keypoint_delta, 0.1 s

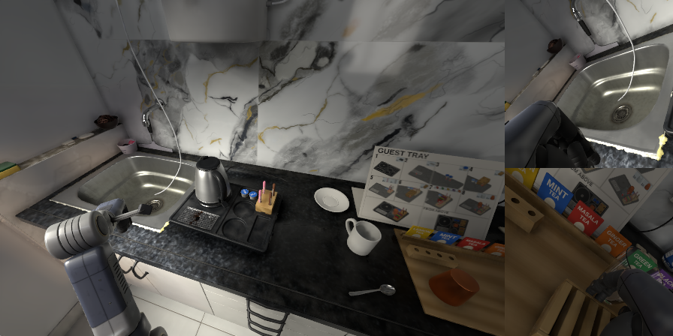R 760 572 124, 1 100 1, 31 -1 95, 86, tips 15 -4 124, 24 98 125, 6 97 125, -10 40 66, -22 39 59. L -383 466 335, -12 97 22, 48 25 -84, 0, tips 21 -44 80, 17 -48 125, 6 -44 74, -10 -40 66, -22 -39 60. Base. Camera 1473, 0 60 80, 100 0 0

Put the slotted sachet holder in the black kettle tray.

R500507500501500504499501495t500500500i500500500m500500500r500500500l500500500 L500500500500500500500500500t501500500i500500500m500500500r500500500l500500500 B500500500
